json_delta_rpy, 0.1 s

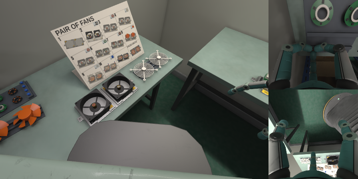R 297 -354 196, 0 0 -100, -24 97 0, 142, tips 0 -82 147, 71 41 147, -71 41 147. L 299 763 17, 1 0 -100, -16 -99 0, 7, tips 0 11 132, 11 -6 132, -10 -6 132. Base. Camera 96 8 542, 57 5 -82, 8 -100 0

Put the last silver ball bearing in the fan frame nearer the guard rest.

{"left": {"position": {"x": 0.9, "y": -5.1, "z": 14.2}, "grip": 0.00}}
